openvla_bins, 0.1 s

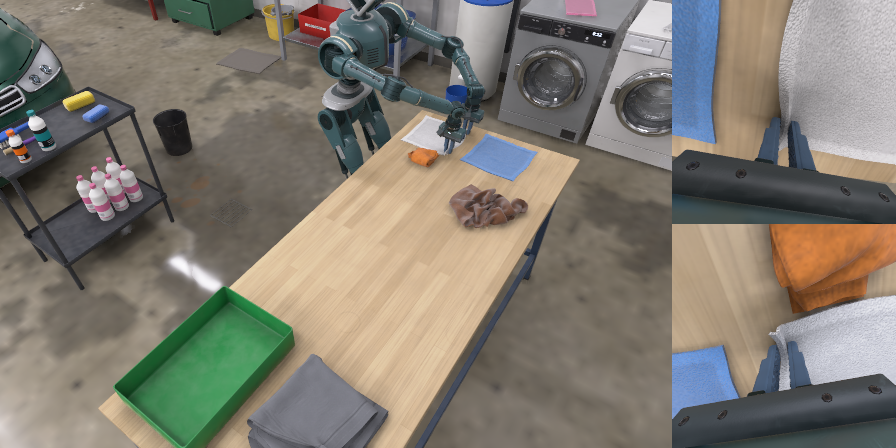R 507 -335 2236, 1 70 72, -81 -42 41, 13. L 616 -440 2338, -1 70 71, -81 -43 41, 12. Base. Camera 1350, -4 -72 -69

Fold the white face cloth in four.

128 128 128 128 128 127 16 128 128 128 127 128 127 15 128 128 128
